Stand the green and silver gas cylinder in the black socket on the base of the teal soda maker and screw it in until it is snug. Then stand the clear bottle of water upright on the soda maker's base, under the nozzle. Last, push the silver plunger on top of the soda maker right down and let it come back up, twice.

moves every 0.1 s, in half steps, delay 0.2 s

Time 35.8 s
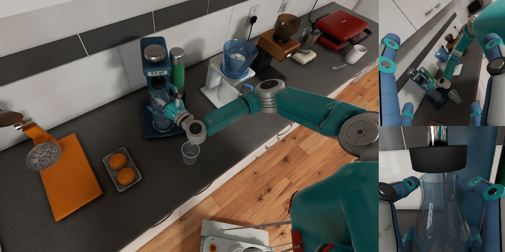C558 R477641370436498577551574544103t500454623i541500623m500570624r432500625e576624357 L510555211541507591590483461126t500573623i573500623m500427623r427500623e507617137

Rt500499501i505500500
Rt500503501
R504498498
R507498495
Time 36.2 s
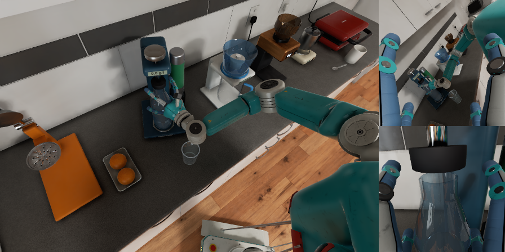C558 R477641370436498577551574544126t500428623i571500623m500572623r427500623e576624357 L510555211541507591590483461126t500573623i573500623m500427623r427500623e507617137

R512496489
R517496481r501500500
R525496472r502500500
R535492461m500499500
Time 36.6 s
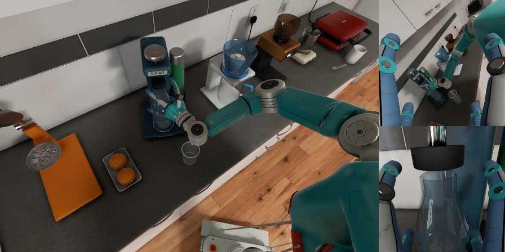C558 R478641368436498577551574544126t500429623i571500623m500573623r427500623e576625357 L510555211541507591590483461126t500573623i573500623m500427623r427500623e507617137

R540486455m500498500
R543484452
R540482453
R529486464
